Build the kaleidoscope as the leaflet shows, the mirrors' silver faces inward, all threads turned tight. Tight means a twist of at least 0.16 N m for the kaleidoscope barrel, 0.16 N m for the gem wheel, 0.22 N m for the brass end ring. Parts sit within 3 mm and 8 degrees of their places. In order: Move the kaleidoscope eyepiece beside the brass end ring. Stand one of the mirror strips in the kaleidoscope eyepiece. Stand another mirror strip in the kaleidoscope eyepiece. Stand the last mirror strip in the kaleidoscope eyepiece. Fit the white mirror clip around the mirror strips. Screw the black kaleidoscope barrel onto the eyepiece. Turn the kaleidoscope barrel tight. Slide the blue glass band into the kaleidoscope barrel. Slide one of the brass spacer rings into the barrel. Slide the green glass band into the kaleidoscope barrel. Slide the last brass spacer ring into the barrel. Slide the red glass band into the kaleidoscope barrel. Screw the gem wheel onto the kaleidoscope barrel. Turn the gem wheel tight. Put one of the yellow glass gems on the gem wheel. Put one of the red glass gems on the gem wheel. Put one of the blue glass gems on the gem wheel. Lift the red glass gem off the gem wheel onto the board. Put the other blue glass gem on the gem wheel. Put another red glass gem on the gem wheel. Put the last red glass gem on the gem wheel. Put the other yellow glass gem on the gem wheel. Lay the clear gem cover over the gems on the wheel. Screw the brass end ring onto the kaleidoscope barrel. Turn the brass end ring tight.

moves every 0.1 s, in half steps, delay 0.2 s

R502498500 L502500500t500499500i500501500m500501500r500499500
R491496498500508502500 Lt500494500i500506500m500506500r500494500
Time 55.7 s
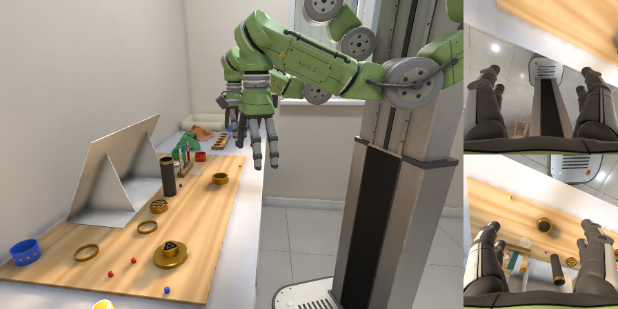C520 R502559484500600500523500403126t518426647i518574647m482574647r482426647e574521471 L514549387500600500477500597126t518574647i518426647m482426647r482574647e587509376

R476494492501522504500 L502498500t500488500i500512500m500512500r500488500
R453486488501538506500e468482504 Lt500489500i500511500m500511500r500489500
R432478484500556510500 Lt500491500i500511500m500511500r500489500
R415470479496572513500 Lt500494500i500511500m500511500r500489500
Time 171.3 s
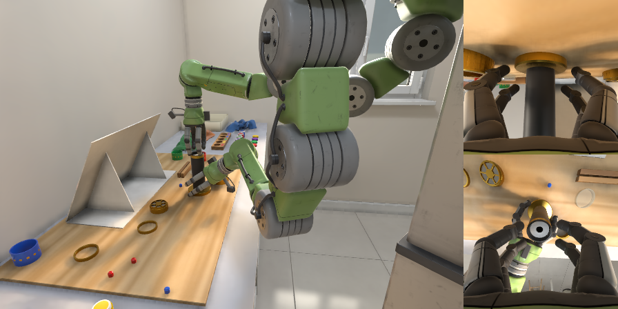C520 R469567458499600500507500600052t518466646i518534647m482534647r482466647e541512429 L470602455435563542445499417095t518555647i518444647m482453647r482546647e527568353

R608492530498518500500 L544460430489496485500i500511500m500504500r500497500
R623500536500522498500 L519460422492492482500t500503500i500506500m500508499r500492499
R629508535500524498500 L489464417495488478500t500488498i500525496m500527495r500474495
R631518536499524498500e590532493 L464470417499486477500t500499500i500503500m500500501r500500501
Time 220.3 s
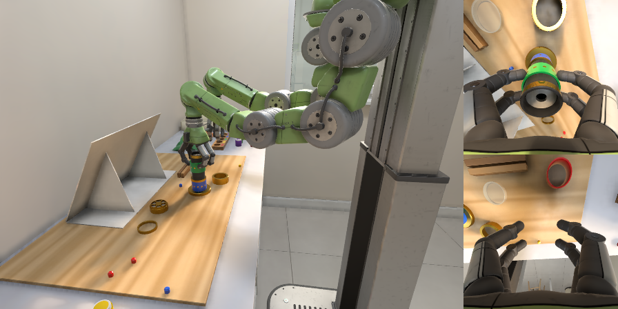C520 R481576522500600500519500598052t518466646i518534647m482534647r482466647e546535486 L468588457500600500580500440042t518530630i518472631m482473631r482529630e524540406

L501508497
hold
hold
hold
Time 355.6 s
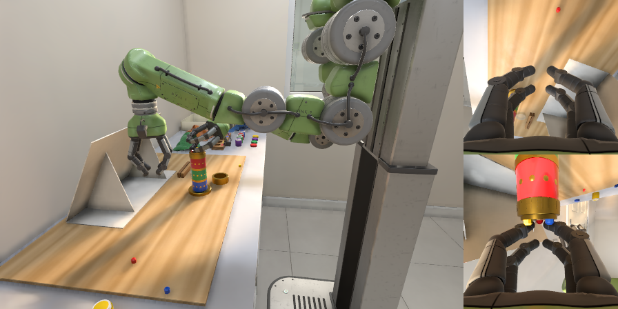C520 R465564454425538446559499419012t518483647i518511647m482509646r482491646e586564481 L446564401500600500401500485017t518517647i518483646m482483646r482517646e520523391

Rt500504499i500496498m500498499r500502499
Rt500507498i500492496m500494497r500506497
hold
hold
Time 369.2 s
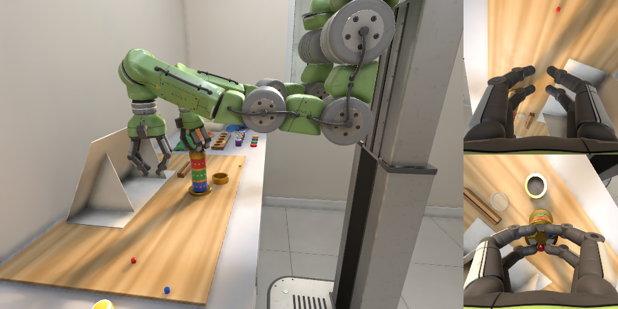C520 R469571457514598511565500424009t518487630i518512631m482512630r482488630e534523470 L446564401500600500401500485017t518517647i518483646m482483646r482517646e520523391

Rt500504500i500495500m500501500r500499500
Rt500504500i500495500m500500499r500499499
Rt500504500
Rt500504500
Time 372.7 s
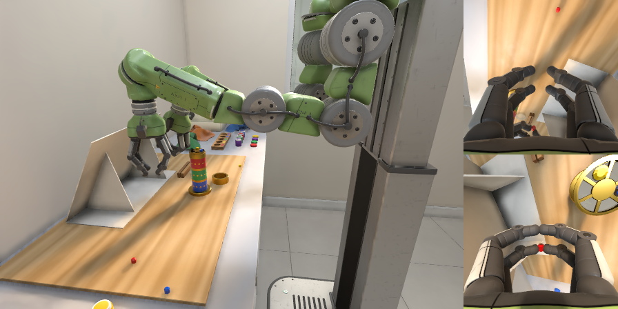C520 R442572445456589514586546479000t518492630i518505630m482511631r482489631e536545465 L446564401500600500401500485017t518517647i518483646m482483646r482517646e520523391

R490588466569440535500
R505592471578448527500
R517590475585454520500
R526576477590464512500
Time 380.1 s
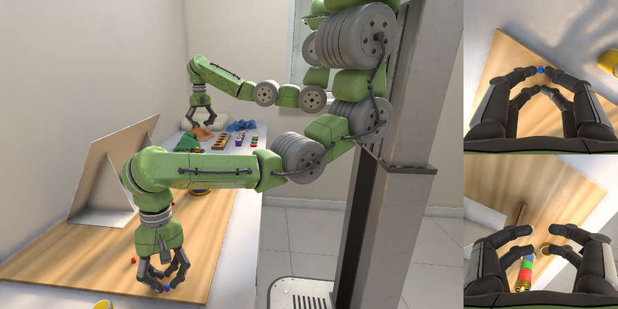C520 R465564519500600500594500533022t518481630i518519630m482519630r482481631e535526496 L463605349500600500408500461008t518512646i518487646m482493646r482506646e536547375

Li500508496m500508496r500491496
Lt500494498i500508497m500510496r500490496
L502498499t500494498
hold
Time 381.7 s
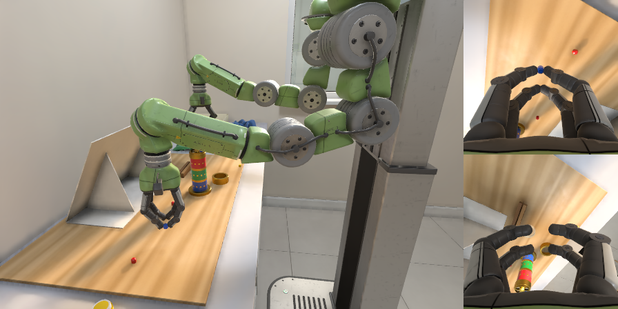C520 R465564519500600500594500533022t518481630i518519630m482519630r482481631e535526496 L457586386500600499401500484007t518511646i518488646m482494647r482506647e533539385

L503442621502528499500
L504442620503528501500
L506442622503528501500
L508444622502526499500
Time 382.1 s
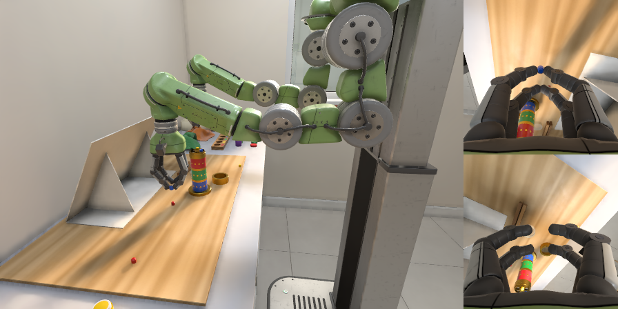C520 R465564519500600500594500533022t518481630i518519630m482519630r482481631e535526496 L457574413500600499400500505007t518511646i518488646m482494647r482506647e529532394

L511448623502526499500
L514452624503526501500
L518458619503524501500
L524466613503522501500e484466557
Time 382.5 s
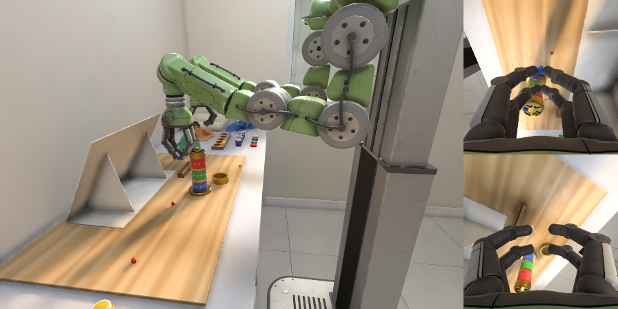C520 R465564519500600500594500533022t518481630i518519630m482519630r482481631e535526496 L459563440500600499403500525007t518511646i518488646m482494647r482506647e524523405

L529484591502518499500
L527502566502512499500
L520516535501506502500
L509518511
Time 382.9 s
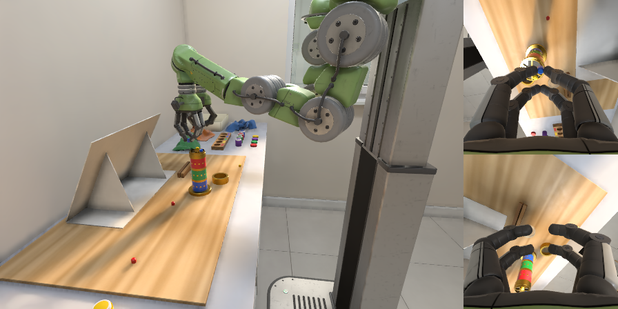C520 R465564519500600500594500533022t518481630i518519630m482519630r482481631e535526496 L465559461501600499408501538007t518511646i518488646m482494647r482506647e523518416

L503514498503502501500
hold
hold
hold
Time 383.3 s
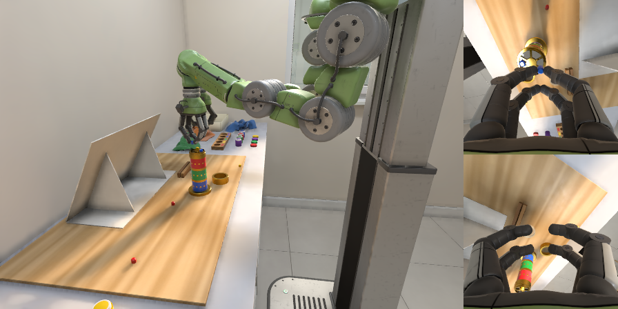C520 R465564519500600500594500533022t518481630i518519630m482519630r482481631e535526496 L466562463500600500408500540007t518511646i518488646m482494647r482506647e523521416

hold
hold
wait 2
Le497484499
hold
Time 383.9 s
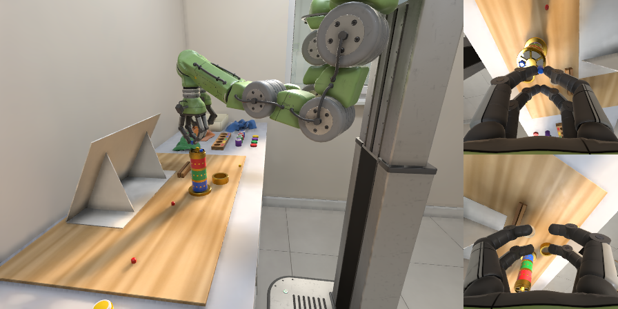C520 R465564519500600500594500533022t518481630i518519630m482519630r482481631e535526496 L466562463500600500408500539007t518511646i518488646m482494647r482506647e523521416

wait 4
L502498496
hold
hold
hold
L501508497497500495500
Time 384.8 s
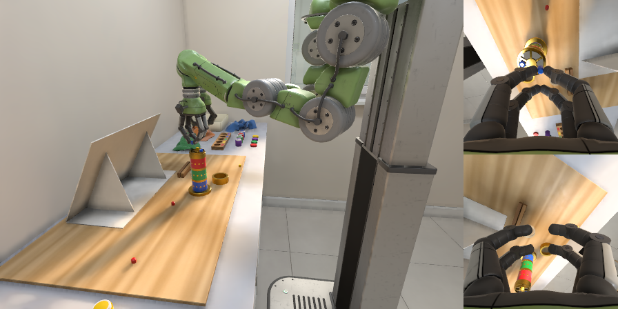C520 R465564519500600500594500533022t518481630i518519630m482519630r482481631e535526496 L466562463500600500408500539007t518511646i518488646m482494647r482506647e524520416

L501518497496500490500
L501520497496500490500
L502516496
L502512496499500498500
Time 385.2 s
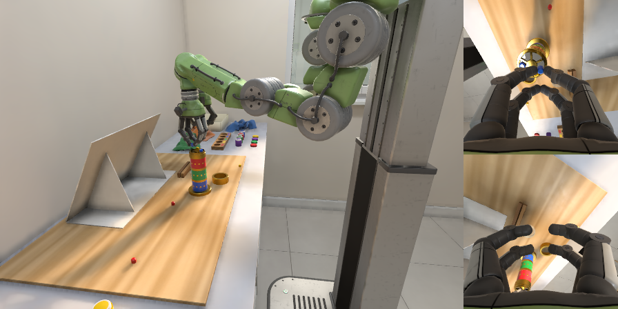C520 R465564519500600500594500533022t518481630i518519630m482519630r482481631e535526496 L466565463506600497408506539007t518511646i518488646m482494647r482506647e521519417

L502510496
L503506498
hold
hold
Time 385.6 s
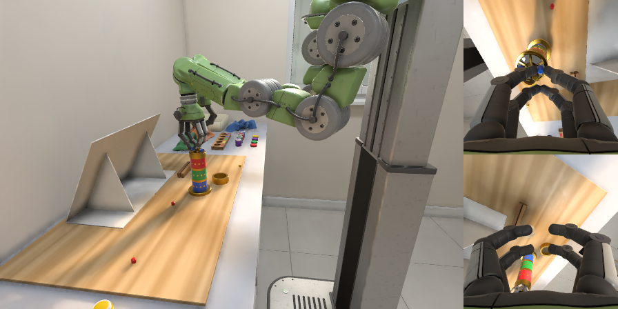C520 R465564519500600500594500533022t518481630i518519630m482519630r482481631e535526496 L466568462506600497408507539007t518511646i518488646m482494647r482506647e521521417

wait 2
Lt500497499i500503499m500505498r500495498
Lt500499500i500501500m500501500r500499500
Lt500501500i500499500m500499500r500501500
Lt500502500i500498500m500498500r500502500
Lt500502500i500498500m500498500
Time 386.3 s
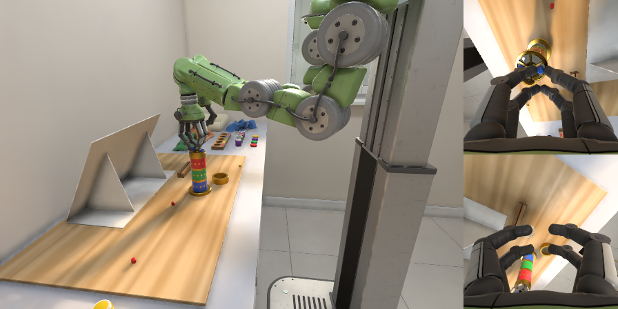C520 R465564519500600500594500533022t518481630i518519630m482519630r482481631e535526496 L466568463506600497408507539009t518512647i518487646m482493647r482507647e521521417

Lt500503500i500497500m500497500r500503500
Lt500504500i500495500m500492500r500509500
Lt500502500
hold
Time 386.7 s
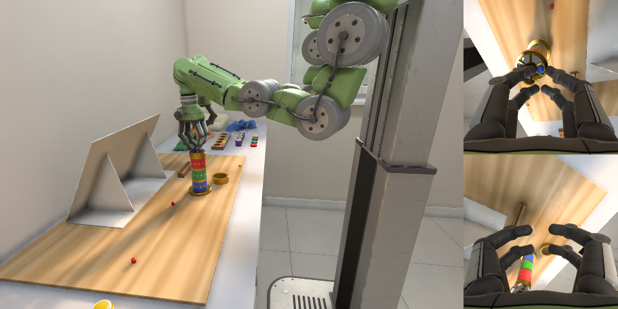C520 R465564519500600500594500533022t518481630i518519630m482519630r482481631e535526496 L466568463506600497408507539016t518516647i518483646m482489647r482511647e521521417

Li500501501
hold
Li500502500
Li500503500
hold
L501490497
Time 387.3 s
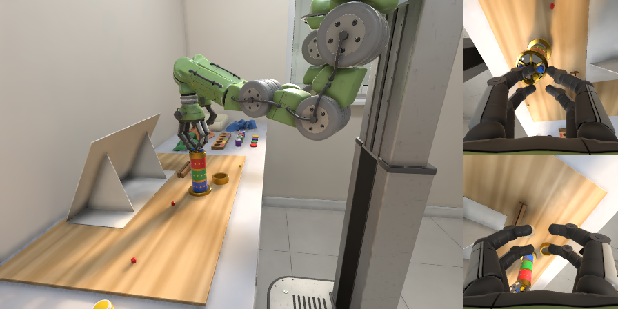C520 R465564519500600500594500533022t518481630i518519630m482519630r482481631e535526496 L466568463506600497408507539018t518516647i518482647m482484647r482517647e521521417

L501476497i500503499
L499466491t500503500i500498500m500497500r500502500
L497466476500498500500i500497500
L490470454500494500500t500502500
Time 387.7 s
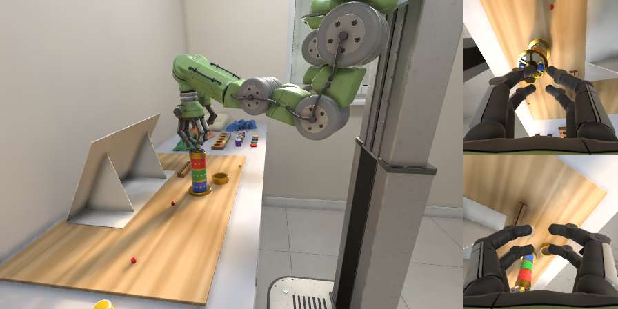C520 R465564519500600500594500533022t518481630i518519630m482519630r482481631e535526496 L465564462506600497408507539017t518517647i518484647m482483647r482517647e521518417

L482482426501490502500
L474498403501488502500
L472514388499486503500
L469526383499484503500
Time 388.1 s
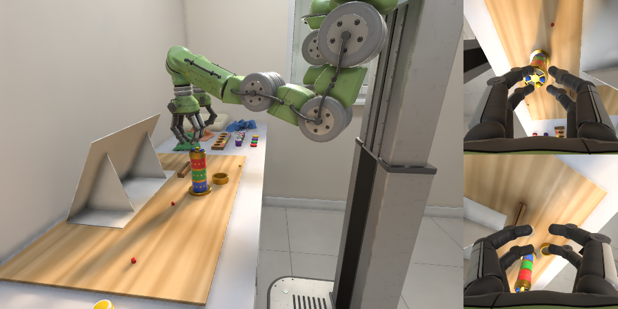C520 R465564519500600499594500533022t518481630i518519630m482519630r482481631e535526496 L461560448506600498406506533022t518519647i518481647m482481647r482518647e522516409

L469536383498482501500
L470542384498482501500
L471546386499484503500
L470548389500484504500
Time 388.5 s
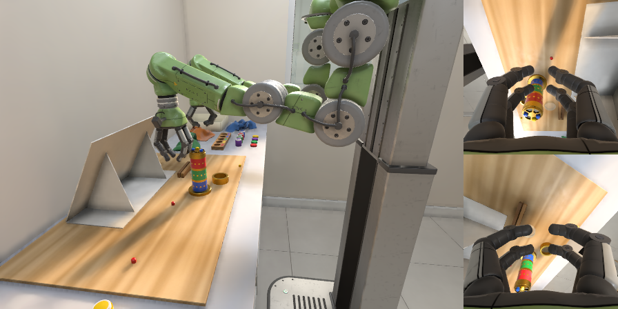C520 R465564519500600500594500533022t518481630i518519630m482519630r482481631e535526496 L454567422505600499402505521022t518519647i518481647m482481647r482519647e522522398

L471550390498482504500
L471552390498482504500
L471554390499482503500
L473552397499484503500
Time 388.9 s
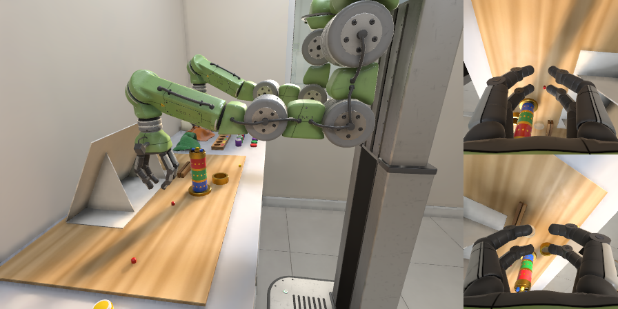C520 R465564519500600500594500533022t518481630i518519630m482519630r482481631e535526496 L447579398503600499400503508022t518519647i518481647m482481647r482519647e521530389

L474550403500486504500
L477542415500488504500
L484532432499492503500
L490526457499494503500
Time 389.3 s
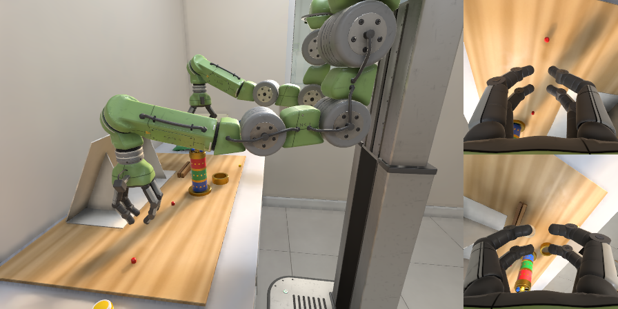C520 R465564519500600500594500533022t518481630i518519630m482519630r482481631e535526496 L441590377501600501400501497022t518519647i518481647m482481647r482519647e517535381

L497524481
L501516494
L503506501498500501500
hold
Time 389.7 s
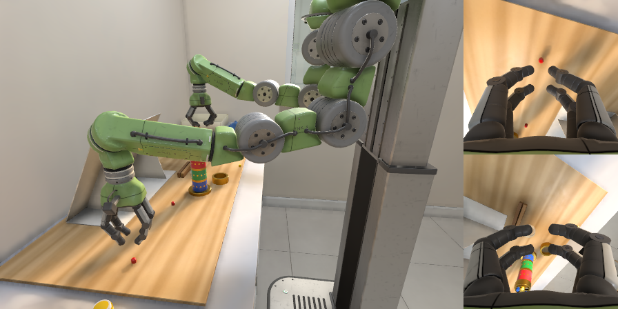C520 R465564519500600500594500533022t518481630i518519630m482519630r482481631e535526496 L439595371500600501400500494022t518519647i518481647m482481647r482519647e516537379

hold
hold
hold
hold
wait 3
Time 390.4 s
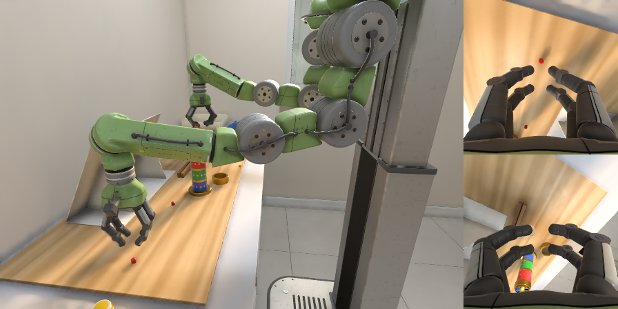C520 R465564519500600500594500533022t518481630i518519630m482519630r482481631e535526496 L439595371500600500400500494022t518519647i518481647m482481647r482519647e516537379

L501498502
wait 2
L503498501
hold
L503500501
L502518499
L502536499
L502542499
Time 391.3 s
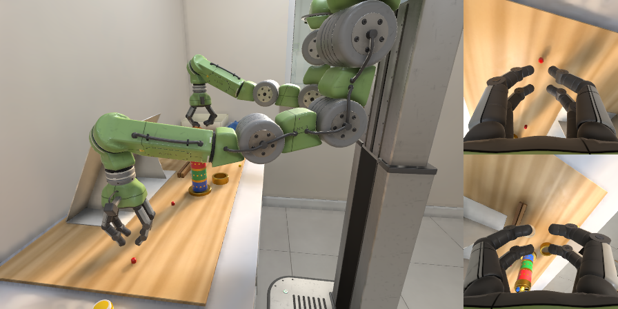C520 R465564519500600500594500533022t518481630i518519630m482519630r482481631e535526496 L439597371500600500400500494022t518519647i518481647m482481647r482519647e516538379

L502540499t500497500i500504500m500504500r500496500
L504532500t500495500i500506500m500506500r500494500
L504524500t500495500i500506500m500506500r500494500
L503514501t500495500i500506500m500506500r500493500
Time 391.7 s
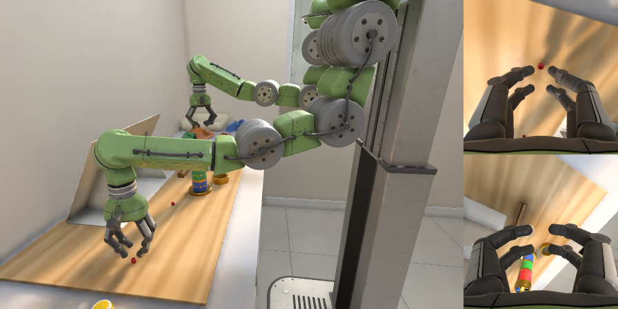C520 R465564519500600500594500533022t518481630i518519630m482519630r482481631e535526496 L439606371501600500400501494016t518516647i518484647m482484647r482516647e516541379

Lt500495500i500506500m500506500r500493500
Li500501499m500507499r500493499
Lt500500499i500501499m500507499r500494499
Lt500496498i500507497m500504498r500496498
